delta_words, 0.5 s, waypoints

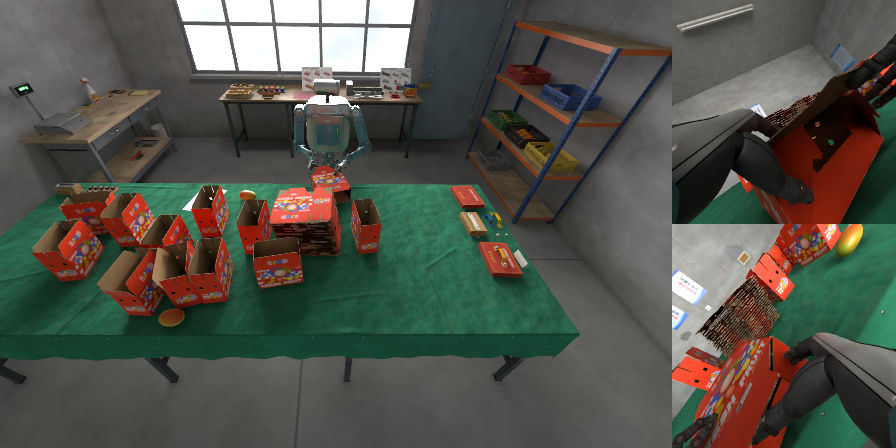R -132 1211 1947, 73 13 -67, -67 34 -66, 96, tips 15 -13 123, 21 105 124, 4 107 125. L 14 1226 1914, -38 66 -64, 17 74 65, 91, tips 17 0 126, 20 -104 125, 4 -108 125. Base. Camera 1322, 1 67 74, 100 -1 0

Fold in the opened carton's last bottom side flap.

R right 5 down 1 near 9 tipnear 1 ccw 15 tipleft 1t500500500i500500500m500500500 L right 2 down 7 cw 1 tipright 1 close 15t499500500i500503500m500504501 B500500500
